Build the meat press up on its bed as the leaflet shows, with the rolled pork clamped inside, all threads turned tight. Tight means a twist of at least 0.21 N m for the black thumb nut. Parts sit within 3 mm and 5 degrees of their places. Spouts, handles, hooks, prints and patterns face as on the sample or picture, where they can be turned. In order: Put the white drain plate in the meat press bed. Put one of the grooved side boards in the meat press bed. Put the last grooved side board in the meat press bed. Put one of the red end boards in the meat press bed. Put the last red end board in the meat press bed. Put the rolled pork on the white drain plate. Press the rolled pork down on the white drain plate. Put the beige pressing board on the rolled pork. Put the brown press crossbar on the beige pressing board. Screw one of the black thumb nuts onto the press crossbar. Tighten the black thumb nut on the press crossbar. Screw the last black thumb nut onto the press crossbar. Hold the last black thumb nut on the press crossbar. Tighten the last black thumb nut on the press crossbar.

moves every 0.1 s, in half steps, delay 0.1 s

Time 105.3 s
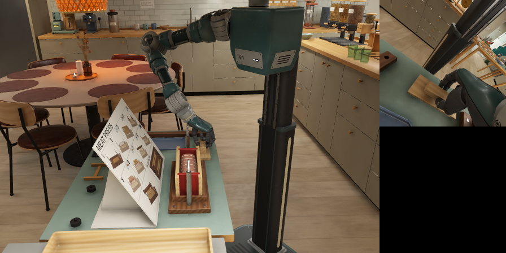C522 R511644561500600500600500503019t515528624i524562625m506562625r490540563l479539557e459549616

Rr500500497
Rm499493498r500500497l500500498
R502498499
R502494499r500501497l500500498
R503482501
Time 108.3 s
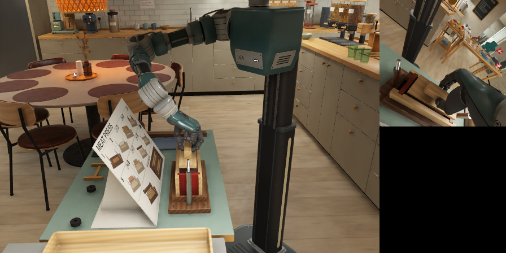C522 R497615495500600500600500503019t515528624i524562625m506562625r490543556l478542551e452545566

R503504501
R503508501502498499500t501514496
R503512501503498498500
R504514500
R503516501502500499500
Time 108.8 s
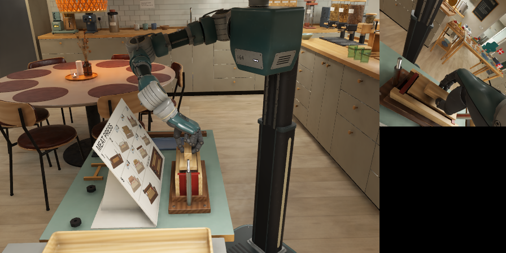C522 R497616495501600501600499504019t515528624i524562625m506562625r490543556l478542551e452546566

R503516501
R502516499
R502510499
R502506499
hold
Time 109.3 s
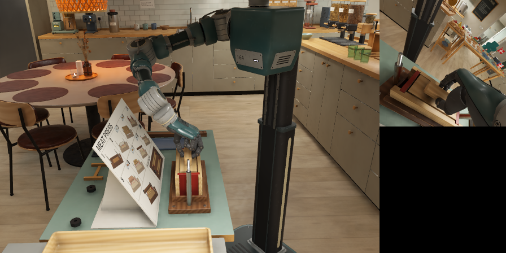C522 R497621495502600502600498504019t515528624i524562625m506562625r490543556l478542551e453549565

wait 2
Rt500507499i500496499m500497499
R503498501t500500499i500499500m500499500
R503494501t500499500i500501500m500501500
R503490501t500499500i500502500m500502500
R504474500t500499500i500503500m500503500
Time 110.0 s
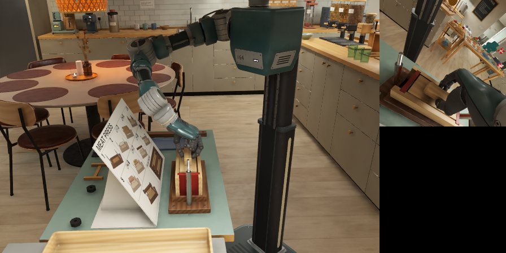C522 R497621496502600501600498504022t515526624i524563626m506563626r490543556l478542551e453549565

R503458501t500498500i500503500m500503500e494476501
R501442506t500492500i500510500m500510500r500499504l500499503e490466511
R500436519500498500500t500487500i500514500m500514500e489466524
R495442545500496500500t500483500i500518499m500518499r500498507l501498506e486466546
R490458575500494500500t500482500i500518499m500518499l500499504e488474568
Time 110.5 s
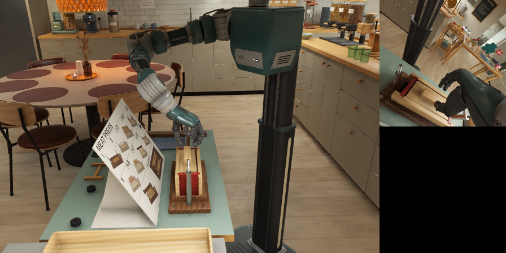C522 R497609497502600501600498505039t515519624i524573626m506573626r490542559l478541553e451542568

R485474601500490500500t500488500i500513500m500513500r500500503l500500503e492478592
R484488618502484499500t500494500r500500502l500500502e499486604
R484500625502478499500r500500502e506488605
R484510625501470502500
R485524623501464502500r500500502l501500501
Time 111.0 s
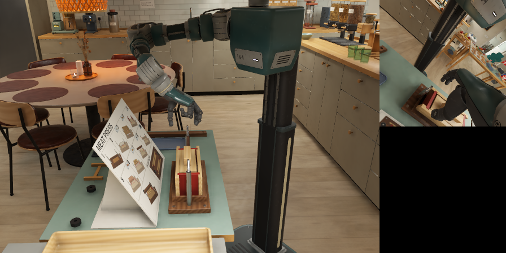C522 R492603525502600501599498517074t515502624i524591626m506591626r490541564l478540558e449536593

R485536620503460501500r500499501
R484548618503454501500
R483556617501448502500l500499501e524500561
R483562617500442500500
R482560615500438500500
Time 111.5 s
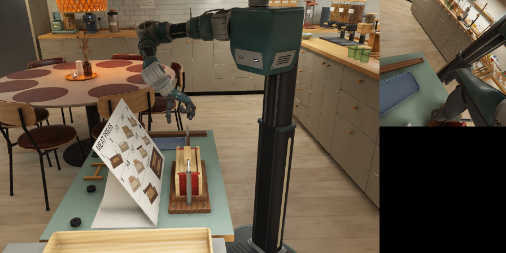C522 R487613557500600501585500553074t515502624i524591626m506591626r490540566l479540559e455537614

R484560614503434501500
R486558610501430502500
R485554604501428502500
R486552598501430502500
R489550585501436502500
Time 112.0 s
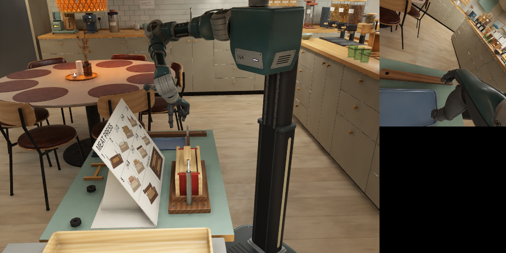C522 R481628587499600499539501592074t515502624i524591626m506591626r490540566l479539560e463538629

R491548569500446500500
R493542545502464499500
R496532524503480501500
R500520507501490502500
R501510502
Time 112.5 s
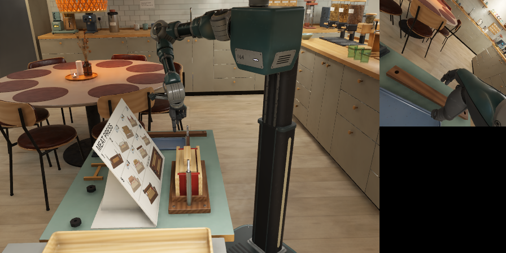C522 R479640602500600499499501600074t515502624i524591626m506591626r490540566l479539560e468539635

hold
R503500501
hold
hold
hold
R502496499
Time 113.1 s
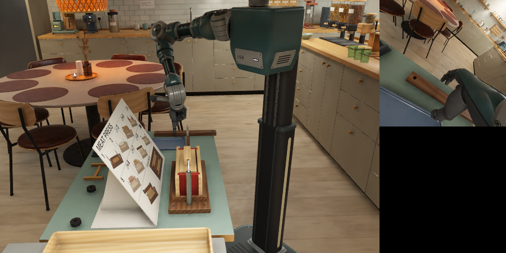C522 R478642603499600499498501600074t515502624i524591626m506591626r490540566l479539560e468539635

R506492499
R519486500
R532482502
R544488506
R550498509500502500500
